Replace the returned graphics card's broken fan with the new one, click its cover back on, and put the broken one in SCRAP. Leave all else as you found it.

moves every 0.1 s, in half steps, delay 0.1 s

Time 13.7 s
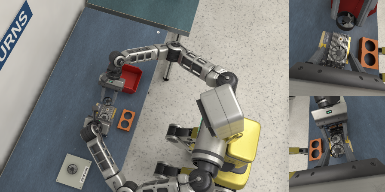C567 R477826382479573435405500530043e555804441 L473842369518579558596500470075e503815279

R528446567499532502500 L486406456
R528468554499546504500 L475434424500498500489
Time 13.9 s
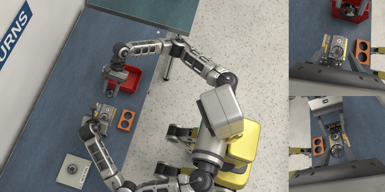C567 R481817391474573436407499538043e559801445 L472830366518580557596500470075e502810278

R527484543497552503500 L459466400506486500500
R527492537497554503500 L450490394515472500500
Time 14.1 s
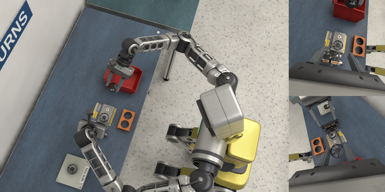C567 R484814396461572443416498555043e566800452 L469824356516579558596500473064e502806273

R524498532497552503500 L442504393518460501500
R523500530497552503500 L439504396520454502500
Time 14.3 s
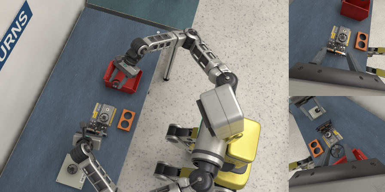C567 R486814399451571449426498567043e574799457 L464824347511577563598501481064e505807263

R523502530497554503500 L436502398523452500500
R524504530499554504500 L436504398523452500500
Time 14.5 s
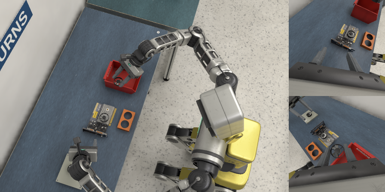C567 R489814403439569462445497583043e580799460 L456824333496570571600503504064e510809253

R524504530499554504500 L441506403520456502500
R525504528497554503500e519490508 L449510412518462501500
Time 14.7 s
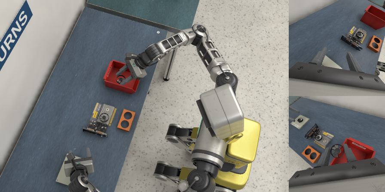C567 R491814406433568472458497591043e584798462 L450824324485565574598502518064e515810244

R525504528497554503500 L462520432512472501500
R526504531497554503500 L474528453506484500500
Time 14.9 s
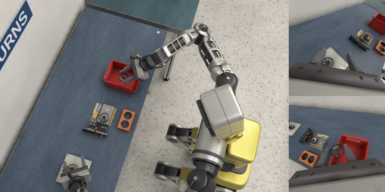C567 R495814410427567489483497598043e587797462 L444826312472559576594500534064e520811239

R526502531497552503500 L487524473
R524502526497546503500 L496520486500498500500
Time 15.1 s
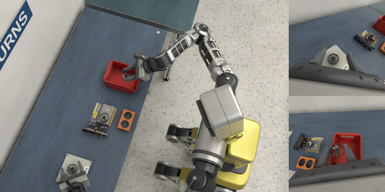C567 R498815413425566503503498600043e587797463 L442829308469557576592500539064e522811236

R519502520497536503500 L497512495
R514504515499526502500 L499506498
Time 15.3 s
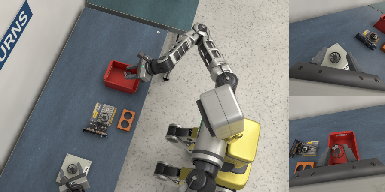C567 R500815416425565515519499598043e586797462 L441830307468557575592500539064e523812236

R510504509500518500500
R505502504500510500500
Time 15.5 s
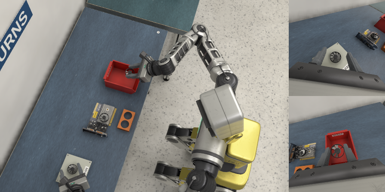C567 R501815417426564520526500597043e584797462 L441831307468557575592500539064e523812236

R502500501500504500500
R502500501500502500500
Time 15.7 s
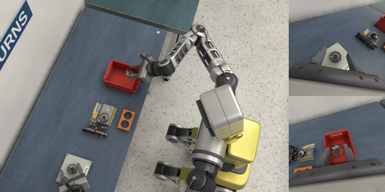C567 R502815418427564523530500595043e584798461 L441831307468557575592500539064e523812236

hold
hold
hold
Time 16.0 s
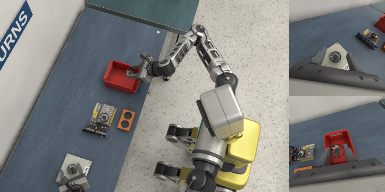C567 R502815418427564524531500595043e583798461 L441831307468558575592500539064e523812236

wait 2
R502498501
R504498501
hold
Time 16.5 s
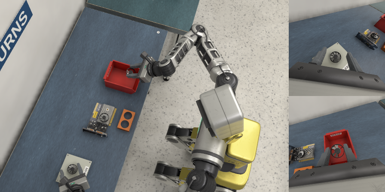C567 R503815418427564524531500595043e583798461 L441831307468558575592500539064e523812236

hold
L500520506
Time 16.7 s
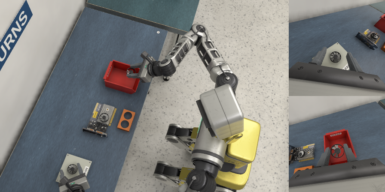C567 R503815418427564524531500595043e584797461 L441831307468558575592500539064e523812236

L501538511
L502542509
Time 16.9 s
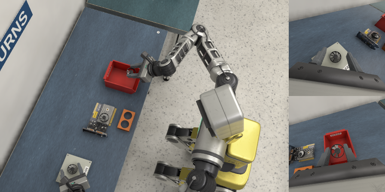C567 R503815418427564524531500595043e584797461 L441834308468558575592500539064e523812236

L501534504
L499524502
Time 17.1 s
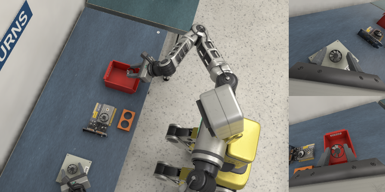C567 R503815418427564524531500595043e584797461 L441838308468558575592500539064e524814237

L500514500
L500508500
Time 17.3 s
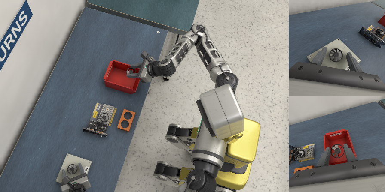C567 R503815418427564524531500595043e584797461 L441840308468557575592500539064e524815237

hold
hold
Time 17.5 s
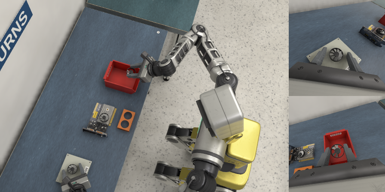C567 R503815418427564524531500595043e584797461 L441840308468557575592500539064e524816237

L500500500500500500461
hold
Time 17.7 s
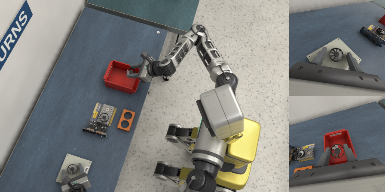C567 R503815418427564524531500595043e584797461 L441841308468558575592500539064e524816237

hold
hold
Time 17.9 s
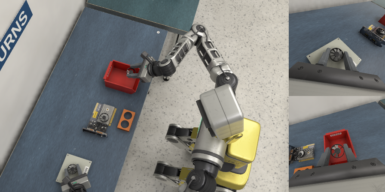C567 R503815418427564524531500595043e584797461 L441841308468557575592500539042e524816237

L500496500
L500474500
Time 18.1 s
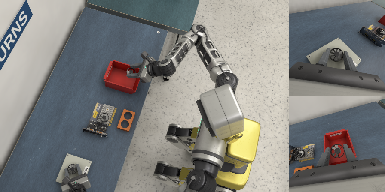C567 R503815418427564524531500595043e584797461 L441841308468557575592500539042e524816237

L501448502500502500500
L511432520498508499500
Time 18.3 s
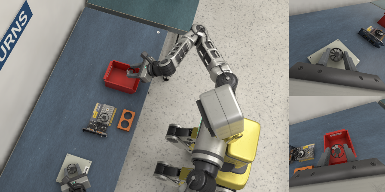C567 R503815418427564524531500595043e584797461 L441837309468557575592500539042e524815237

L523430542498514499500
L538454570500522500500
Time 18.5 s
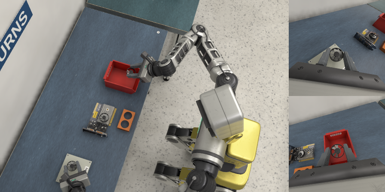C567 R503815418427564524531500595043e584797461 L443829312471558576594500535042e522813237

L549482589500530500500
L554498599500534500500
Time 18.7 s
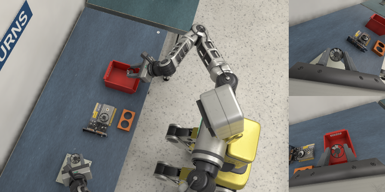C567 R503815418427564524531500595043e584797461 L446825317476558578596500529042e520812240

L554502599500534500500
L555502597500534500500
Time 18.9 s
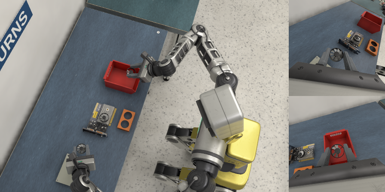C567 R503815418427564524531500595043e584797461 L453825331489558580599500513042e516813245

L555502596500534500500
L553502595500534500500
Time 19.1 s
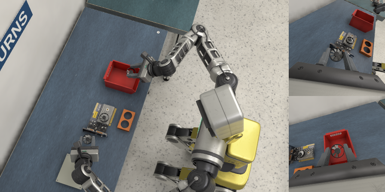C567 R503815418427564524531500595043e584797461 L460825342500559581600500500042e513815251

L552504592498532499500
L548504585498528499500
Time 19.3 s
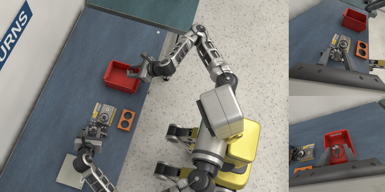C567 R503815418427564524531500595043e584797461 L464825350507559581600500491042e509816258

L541508573500524500500
L530522555500518500500
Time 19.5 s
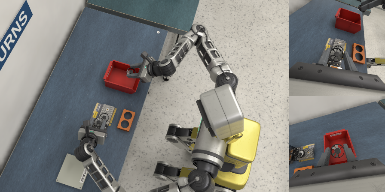C567 R503815418427564524531500595043e584797461 L471826361518559578597500477042e507816265

L518528539500510500500
L510526522500504500500
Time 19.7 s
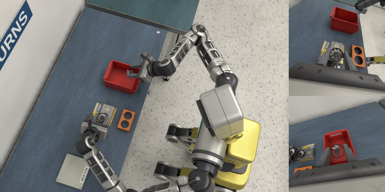C567 R503815418427564524531500595043e584797461 L473829367523559577596500472042e506817271

L503518509
L501512502
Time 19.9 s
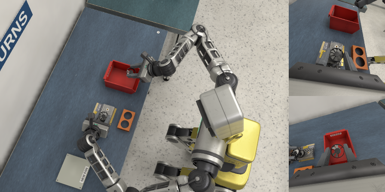C567 R503815418427564524531500595043e584797461 L474831369524559577596500471042e506818273

hold
L500502500
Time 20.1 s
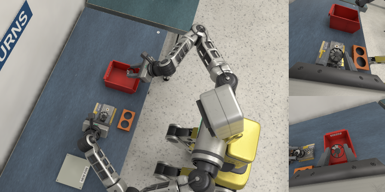C567 R503815418427564524531500595043e584797461 L474833369524559577596500471042e506819273

hold
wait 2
L507502519
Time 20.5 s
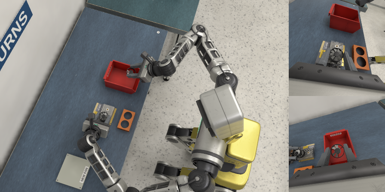C567 R503815418427564524531500595043e584797461 L474833369524559577596500471042e506819273

L512504537
L512506545
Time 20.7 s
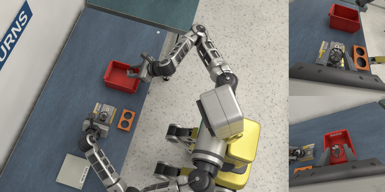C567 R503815418427564524531500595043e584797461 L474833369524559577596500471042e506819274

L511504541
L509502532
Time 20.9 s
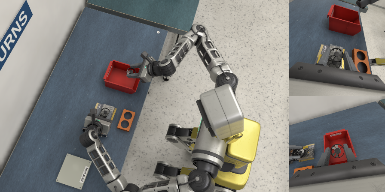C567 R503815418427564524531500595043e584797461 L476833375524559577596500471042e505819277

L506502521
L503508509
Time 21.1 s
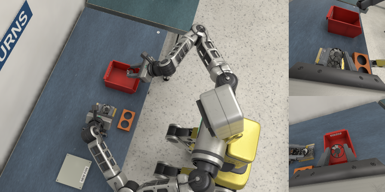C567 R503815418427564524531500595043e584797461 L477834378524559577596500470042e505819280

L501512502
L500514500
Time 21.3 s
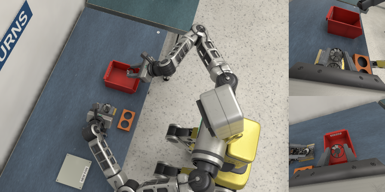C567 R503815418427564524531500595043e584797461 L478834380524559577596500471042e505819281

L500516500
L501518498
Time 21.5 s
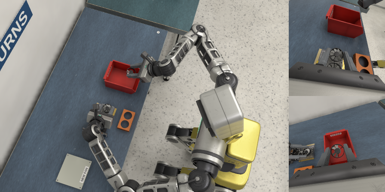C567 R503815418427564524531500595043e584797461 L478836380524559577596500471042e505820281

L501520498
L499524498
